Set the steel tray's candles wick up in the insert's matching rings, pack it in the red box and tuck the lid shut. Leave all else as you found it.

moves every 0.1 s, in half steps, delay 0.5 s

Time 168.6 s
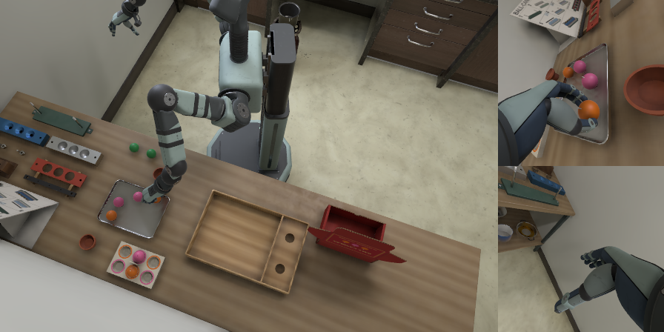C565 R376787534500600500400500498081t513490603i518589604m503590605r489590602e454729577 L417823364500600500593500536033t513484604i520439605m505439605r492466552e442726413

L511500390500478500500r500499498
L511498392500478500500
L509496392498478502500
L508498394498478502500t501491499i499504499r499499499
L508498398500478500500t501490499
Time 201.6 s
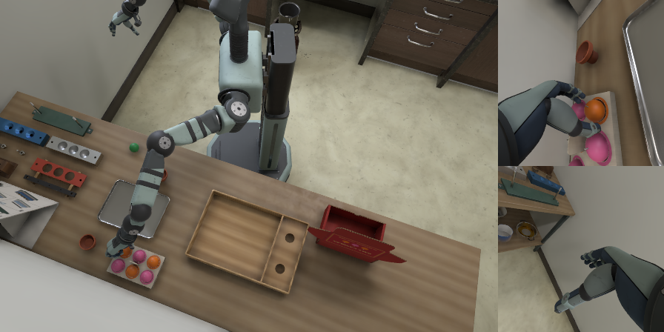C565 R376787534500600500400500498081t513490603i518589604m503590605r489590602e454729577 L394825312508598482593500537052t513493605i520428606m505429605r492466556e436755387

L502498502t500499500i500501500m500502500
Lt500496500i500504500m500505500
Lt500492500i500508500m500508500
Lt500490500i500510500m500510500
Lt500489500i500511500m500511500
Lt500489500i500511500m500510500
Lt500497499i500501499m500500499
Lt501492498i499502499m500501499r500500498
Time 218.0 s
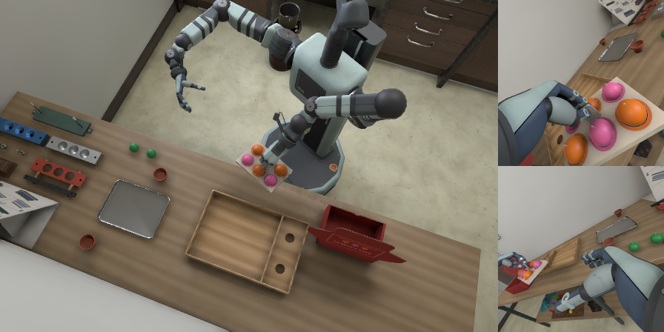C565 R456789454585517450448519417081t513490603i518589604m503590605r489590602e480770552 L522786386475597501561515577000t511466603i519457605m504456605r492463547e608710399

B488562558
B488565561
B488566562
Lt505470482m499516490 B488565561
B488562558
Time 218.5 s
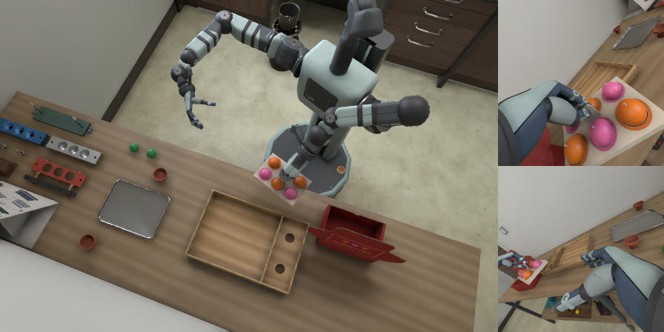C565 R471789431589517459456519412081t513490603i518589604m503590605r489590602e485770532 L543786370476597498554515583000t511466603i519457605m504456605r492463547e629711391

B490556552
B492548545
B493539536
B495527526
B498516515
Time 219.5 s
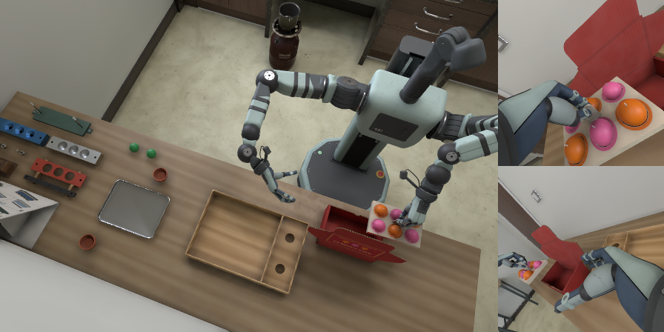C565 R550789362598518494491519402081t513490603i518589604m503590605r489590602e526770461 L639786332478597490520515597000t512466604i519457605m506456605r492463547e710710383

hold
hold
hold
R508510485 L482506512500502500500e484504486
R514520468500498502500 L463512523498504500500e465506477
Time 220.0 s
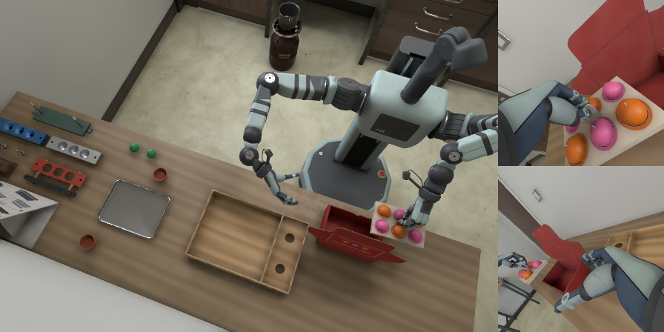C565 R550789361598517495492519402081t513490603i518589604m503590605r489590602e527770460 L640786332478597489519515597000t512466604i519457605m506456605r492463547e711710383

R509520449 L444520529498506500500e440504482
R498514441500498500500 L431524533498508500500e424500492
R493506451 L425524534498508500500e415502499
R494502467 L426524528498508500500e415508499
R498498484 L428520510498506500500e422516491
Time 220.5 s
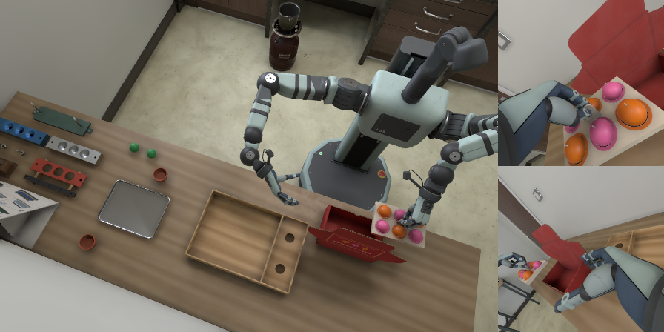C565 R552790359598517495492519402081t513490603i518589604m503590605r489590602e527770456 L638787333478597489520515597000t512466604i519457605m506456605r492463547e708711381

L435520491
R504498501 L443522476
L454524469i496516492
L472522470
L485518476
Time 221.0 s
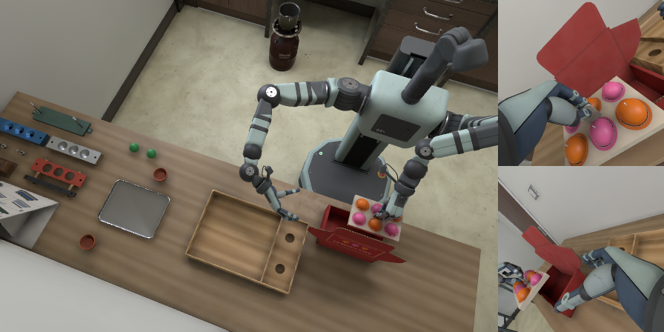C565 R550793347598517497493519402081t513490603i518589604m503590605r489590602e527770444 L619793340478597489526517595000t512466604i519457605m506456605r492463547e688712380

L496508485
L503500496
hold
hold
hold
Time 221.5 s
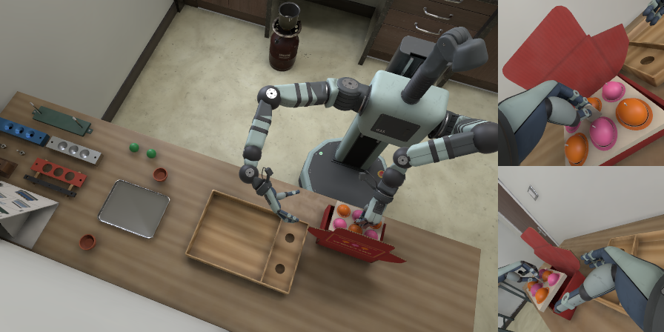C565 R550793347598517496493519402081t513490603i518589604m503590605r489590602e527770444 L606800333479597489527517595000t512466604i521457605m506456605r492463547e677718375

Rt515507502i501506498m500503500
Rt540533497i502517491m500513497r499506498 Lt505470482i495515493m498517489
Rt550558483i503524485m500527490r498518492
Rt532574466i504526480m500527488r497522488
Rt499568462m500524484r497522484
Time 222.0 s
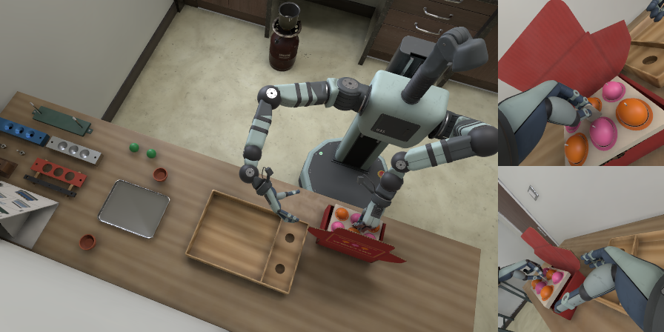C565 R550793347598517496493519402081t513490603i518589604m503590605r489590602e527770444 L606801332478597489527517595000t512466604i521457605m506456605r492463547e676719375

Rt484543475i502508492m500513490
Rt483520489i501502497m500508493r499509492
Rt490507497 Li495517492m499516490
Rt494503499r499502498 L502498500
Ri500500499 L501498494498504502500
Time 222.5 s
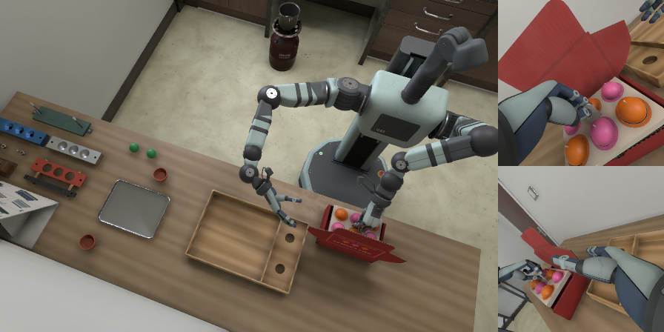C565 R550793347598517496493519402059t566542589i521612591m503614597r488606595e527770444 L606801332478597489527517595000t513465603i521456606m505456605r492463547e676719375

Rt498501500 L502498488498508502500i496518491
Ri500501499m501500499 L502496486498508502500
Rt500501499i500504496 L502496488498506502500
Rm501500500 L501496494
hold
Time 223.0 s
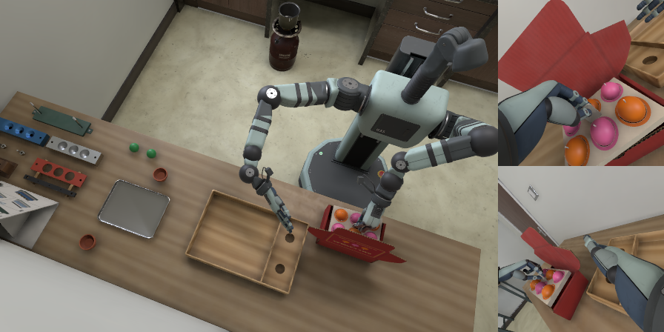C565 R550793347598517496493519402025t548586563i523618585m503629586r485621582e527770444 L605801332478597489527517595000t513465603i519456606m505457605r492463547e677719374

Ri500501499
Rt501500500
Ri500501499m499500500
L502496500497506504500
Ri500501499 L502498498495510505500
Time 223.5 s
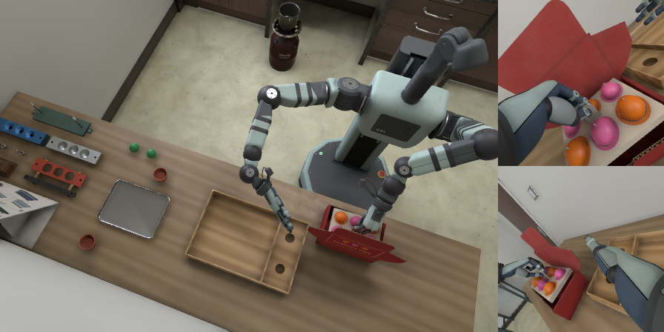C565 R550793347598517496493519402024t547587563i522619583m504629585r485621582e527770444 L605801329477597488532519593000t513465603i520456606m505457605r492463547e678720372

Rt499500500 L505512497495508503500
L504530499498506502500
L502546500t503471483
L502554502
L502560502
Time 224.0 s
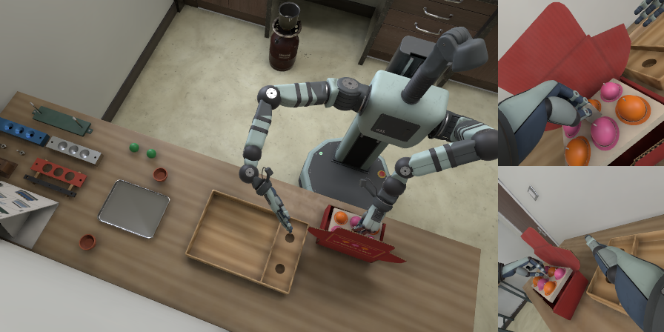C565 R550793347598517496493519402025t548587562i522621582m503629586r485621582e527770444 L605800329475596488534521592000t513465603i520456606m505457605r492463547e679720372

L504560503
L504550503
L504538503
L502528502
L502520502
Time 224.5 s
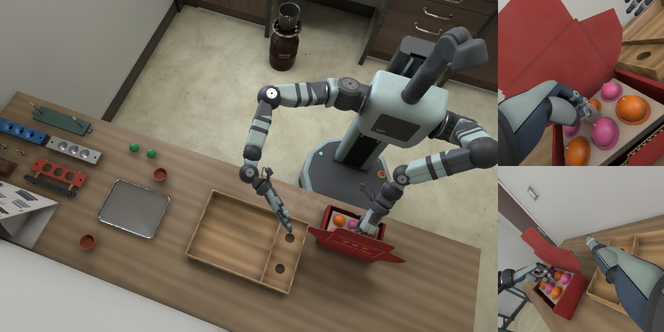C565 R550793347598517496493519402025t547587562i523621581m503629586r485621582e527770444 L605813328474596487537522590000t513465603i520456606m505457605r492463547e676726367

L504516503500500500500
hold
hold
hold
R524500489
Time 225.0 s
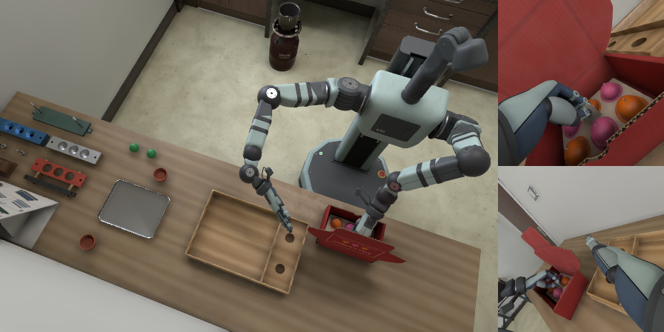C565 R551793347598517496493519402025t547587562i523621581m503629586r485621582e527770444 L605822328473595486537523590000t513466603i520456606m505457604r492463547e672731364

R547500480
R566500475
R569498479502502500500
R568498493502504500500
R565498511500508500500
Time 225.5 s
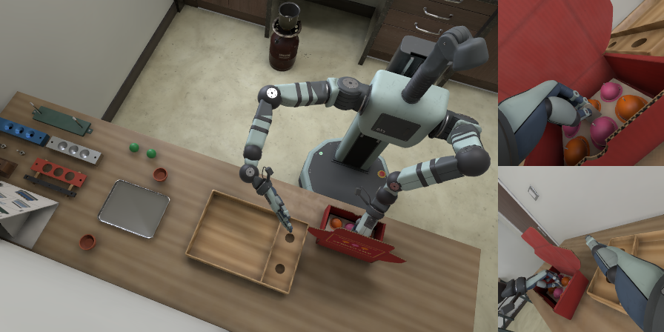C565 R552793346598517496493519402025t547587562i523621581m503629586r485622582e527770444 L605822328473595486536524590000t513465603i520456606m505457604r492463547e672731364

R558500534500514500500
R554498550500520500500i500498502
R560498547500524500500i500498502 Lt502471483m499514491
R571498530500526500500
R577498512500526500500i501501499r501499501
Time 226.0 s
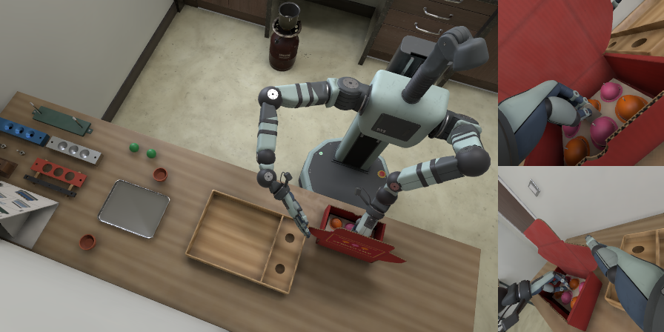C565 R567793343598518495491520402025t547587562i522621581m503629586r485622582e528769442 L605822328473595486536524590000t513465603i520456606m505457604r492463547e672731364

R577498498500526500500
R575498482500524500500i501500500
R573500470500524500500i501498502m501498502
R562498456500524500500e509488418
R552498446500524498500e514490411
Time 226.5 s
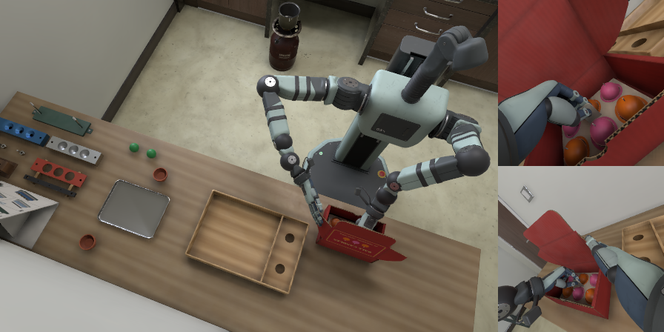C565 R583794352595518474471519406025t547587562i522621581m503629586r484623581e527771456 L605822328473595486536524590000t513465603i520456606m504457604r492463547e672731364

R536500440500520498500i500499501m501497504
R522500438500516500500m501496504
R513500447500512500500i499500500m500496504
R506500458500510500500m500497504
R503500476m500497503
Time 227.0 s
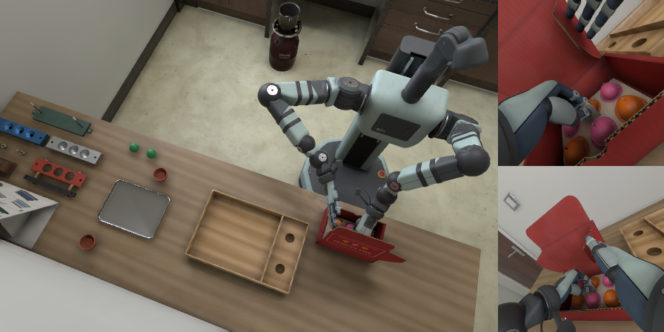C565 R600793343585518450447519417026t547587562i523621581m504631583r485621582e528768440 L605822328473595486536524590000t513465603i520456606m504456604r492463547e672731364

Rm501499502
Rm501499501
R502500502 Lt501472484i494519490m500514492
R497500520500492500500
R492500543500486500500
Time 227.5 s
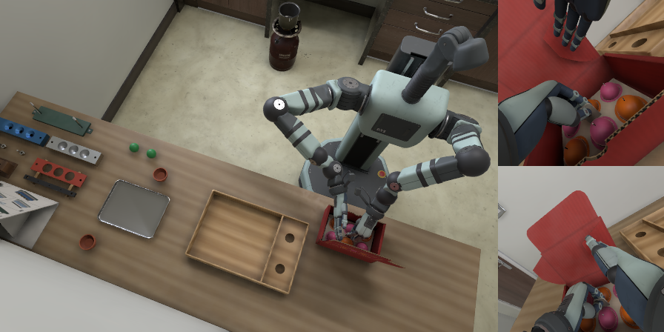C565 R603793332579518441438519424025t547587562i522620582m503628587r485621582e532765428 L605822328473595486536524590000t513465603i520456606m504456604r492463547e672731364

R486500561500480500500m500501499
R479500568500476500500m499502498
R463500562500474500500m499502498
R447498551500474500500m499501498
R428498537500472502500
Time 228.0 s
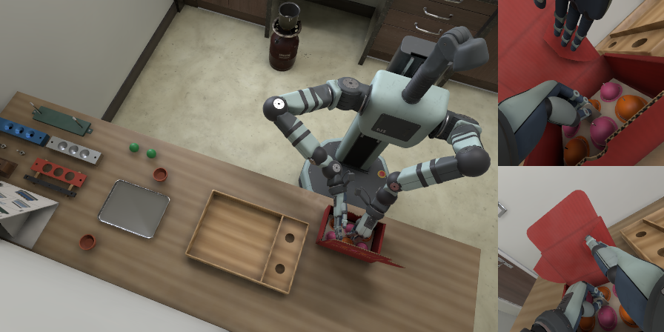C565 R602793336581518445442519421024t547587562i522620582m505626588r485621582e530766432 L605822328472595486536524590000t513465603i521456606m504456604r492463547e672731364

R419500529499474508500
R431496529502484529500
R451492534503494551500
R465488536501498565500
R467490536501500569500
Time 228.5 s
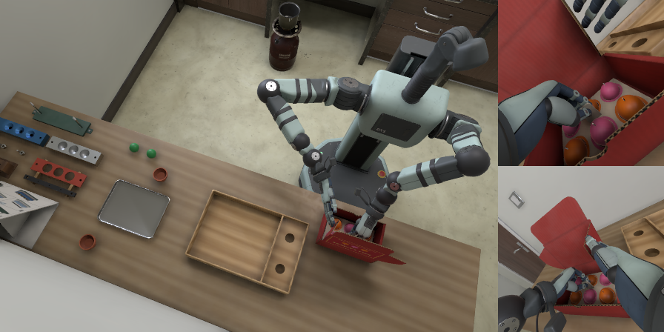C565 R593793350591518462459519411025t547587562i522620582m504628586r485621582e527769450 L605822328473595486536524590000t513465603i521456606m504456604r492463547e672731364

R467490536500500571500
R467492534503500567500
R472494530502500559500
R476494525501500551500
R483496520503500539500
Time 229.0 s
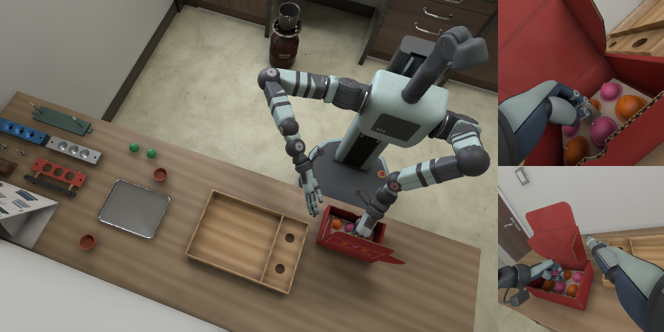C565 R577793359581551471463506407025t547587562i522620582m503628586r485621582e527769463 L605822328473595486536524590000t513465603i521456606m504456604r492463547e672731364

R490496513502500527500
hold
R500500502
Li493520489
hold
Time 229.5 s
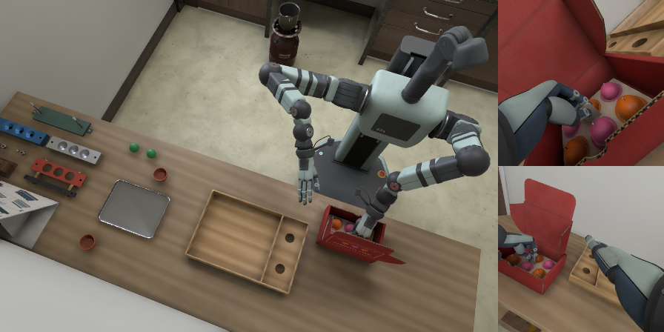C565 R567792367541587472464487408025t547587562i522620582m503628586r485621582e528764465 L605822328473595486536524590000t513465603i521456606m504456604r492463547e672731364

R502500498
R502500498500500502500
Rt502499501i500499502
Rt516484509i499492508m500495505r500499502
Rt518460525i497485514m500483514r501491509
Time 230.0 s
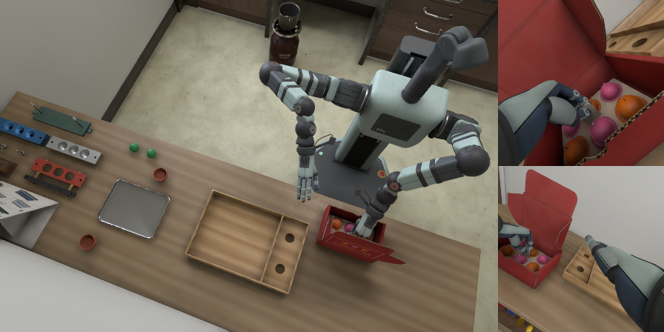C565 R566792368536589472465485407025t547587562i522620582m503628586r485621582e528763465 L605822328473595486536524590000t513465603i521456606m504456604r492463547e672731364

Rt500437537i496478517m500476516r503480516
Rt463424534i497479514m500469514r504476516
Rt453439519i498484509m500477507r503479511
Rt464464504i499490504r501487505
Rt484482497
Rt490492498i500498501
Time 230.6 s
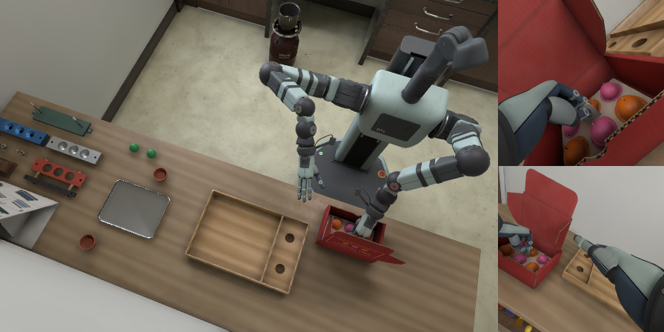C565 R566792368536589472465485407037t564564578i520610592m503618595r486616588e528763465 L605822328473595486536524590000t513465603i521456606m504456604r492463547e672731364

Rt494503500i500493501m500496500r500495500 L504510503t500485493i497511495m500507496
Rt496510501i500490501m500492500r500492500 L504502503500500500500t499500500i500501500m500501500
Rt499513501i500488501m500490500r500490500 L502496502t500501500i500499500m500499500
Ri500490500m500489500r500490500 L502496502
Ri500489500m500489500r500490500 L503482505t500500499i499499499m500499499
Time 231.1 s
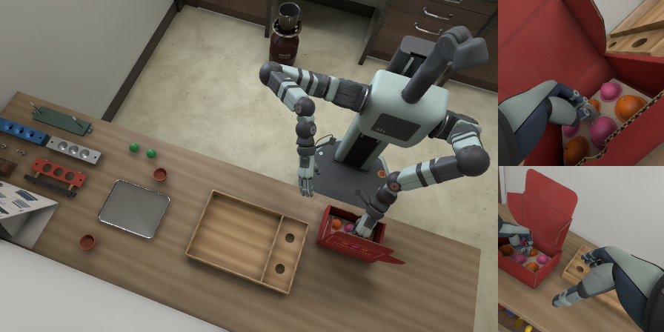C565 R566792368536589472465485407081t517490604i518589604m504590605r489591602e528763465 L605822328473595486536524590000t513465603i521456606m504456604r492463547e672731364

Ri500489500m500489500r500489500 L505456507
Rt500502498i500489500m500489500r500489500 L509432507500500502500t500504500i500495500m500495500
Rt500506499i500489500m500489500r500489500 L519420507503500505500t500509501i500490500m500491501r500501504
Rt500509500i500489500m500489500r500489500 L542426502513502512500t500507501i500492500
Rt500511500i500495500m500489500r500489500 L571442500523506521500m501496501r500501504e647490476
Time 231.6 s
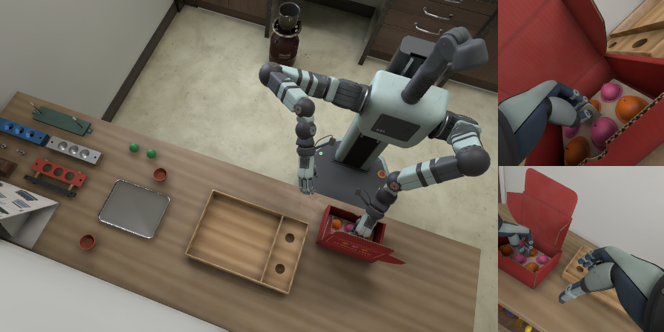C565 R566792368536589472465485407060t513503607i517574605m504578605r489578602e528763465 L605821328473595486536524590001t513468604i521454606m504455605r492463547e672731364

Rt500511500i500496500m500495500r500495500 L595458497532508531500i500499500m501499500r500501504e684518466
Rt500511500m500496500r500496500 L605466496538510535500r500501504
R515500496502500502500t500503499i500496499 L606470494539512538500r500501503
R532506486503500506500t501513496i500491497m500494498 L603472488539512540500t500501500r500501502
R554512473504502513500t500502500i500501500m500499500e506450426 L595476469543512540500
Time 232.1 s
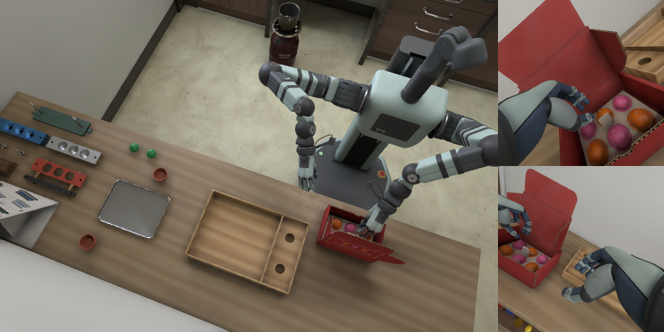C565 R566792368536589472465485407033t513512605i517557605m504559605r489559602e528763465 L612803329465593494536519591017t513475604i520445605m505446605r492464551e693721366

R574516460506502517500t500502500i500501500m500499500 L582484443547512543500
R585518451507502519500t501512497i500495499m500497499 L571490425547512543500
R590520448507502521500t499499501i500502501m500501501 L565494420547512543500
R584522449506502517500t500506499i500498500m500499500 L556494433541510538500
R572526447504502513500t499493502i500505501m500503501 L548494446534508533500
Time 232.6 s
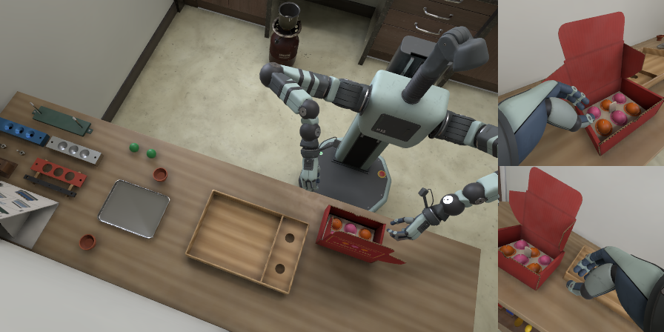C565 R570793366533591473466485407013t514525603i517550604m504553604r489555602e529760462 L636795328439575526541502591018t513476604i520445605m505446605r492466555e733734364

R556528443503502508500 L534494460525506526500
R542530441e551506418 L522496475518506517500
R534532440500500502500e540520429 L510496487511504510500
R532532442 L503498496
R529528447
